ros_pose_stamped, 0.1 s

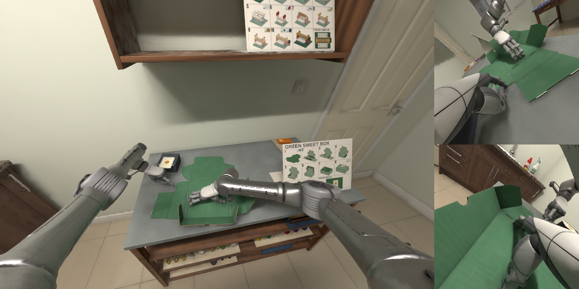R 578 35 -6, 2 0 -100, 0 100 0, 104, tips 6 -40 114, 24 143 112, 7 143 112, -12 144 108. L 707 308 13, 0 -11 -99, 0 99 -11, 0, tips 27 -85 102, 31 -119 131, 6 -43 74, -11 -41 64. Base. Camera 139 -2 716, 81 -2 -59, -3 -100 0
right_pose: {position: {x: 0.5785, y: 0.0354, z: -0.0061}, orientation: {x: -0.001, y: 1.000, z: 0.000, w: 0.010}}
right_gripper: {position: 0.1037}
right_thumb: {thumb_x: 0.0057, thumb_y: -0.0399, thumb_z: 0.1140}
right_index: {index_x: 0.0245, index_y: 0.1429, index_z: 0.1118}
right_middle: {middle_x: 0.0067, middle_y: 0.1433, middle_z: 0.1118}
right_ring: {ring_x: -0.0115, ring_y: 0.1436, ring_z: 0.1079}
left_pose: {position: {x: 0.7071, y: 0.3077, z: 0.0127}, orientation: {x: 0.002, y: 0.998, z: -0.056, w: 0.001}}
left_gripper: {position: 0.0000}
left_thumb: {thumb_x: 0.0272, thumb_y: -0.0854, thumb_z: 0.1017}
left_index: {index_x: 0.0310, index_y: -0.1189, index_z: 0.1311}
left_middle: {middle_x: 0.0057, middle_y: -0.0426, middle_z: 0.0735}
left_ring: {ring_x: -0.0107, ring_y: -0.0406, ring_z: 0.0635}
base: {forward: 0.0000, left: 0.0000, turn_left: 0.000}

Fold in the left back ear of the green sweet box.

right_pose: {position: {x: 0.5775, y: 0.0331, z: -0.0220}, orientation: {x: -0.001, y: 1.000, z: 0.004, w: -0.001}}
right_thumb: {thumb_x: 0.0057, thumb_y: -0.0349, thumb_z: 0.1180}
right_index: {index_x: 0.0245, index_y: 0.1429, index_z: 0.1119}
right_middle: {middle_x: 0.0038, middle_y: 0.1354, middle_z: 0.1178}
right_ring: {ring_x: -0.0115, ring_y: 0.1437, ring_z: 0.1078}
left_pose: {position: {x: 0.7080, y: 0.3087, z: 0.0113}, orientation: {x: -0.005, y: 0.998, z: -0.057, w: 0.027}}
left_thumb: {thumb_x: 0.0277, thumb_y: -0.0851, thumb_z: 0.1016}
left_index: {index_x: 0.0309, index_y: -0.1188, index_z: 0.1311}
left_middle: {middle_x: 0.0063, middle_y: -0.0424, middle_z: 0.0714}
left_ring: {ring_x: -0.0107, ring_y: -0.0404, ring_z: 0.0638}
